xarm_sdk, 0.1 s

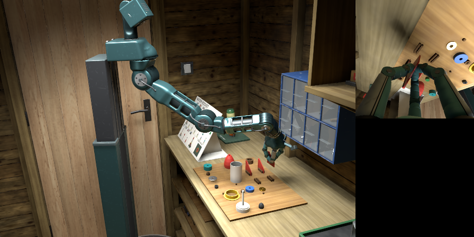R 656 -47 919, -7 26 -96, -94 -35 -2, 0, tips 0 -10 152, 6 3 152, -6 3 151. Base. Camera 343 -1478 1627, -8 94 -32, 100 7 -5
arm.set_servo_cartesian([656.2, -47.5, 918.6, -178.8, 15.4, -69.1])
arm.set_gripper_position(0)
arm.move_thumb(0.0, -10.5, 152.3)
arm.move_index(5.8, 3.3, 151.5)
arm.move_middle(-5.5, 3.2, 151.1)
base.move(0.0, 0.0, 0.0)

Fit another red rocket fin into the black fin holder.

arm.set_servo_cartesian([649.7, -35.5, 929.3, -176.9, 9.6, -59.2])
arm.set_gripper_position(107)
arm.move_thumb(0.0, 11.4, 138.9)
arm.move_index(-18.1, -10.6, 131.6)
arm.move_middle(18.2, -10.7, 132.2)
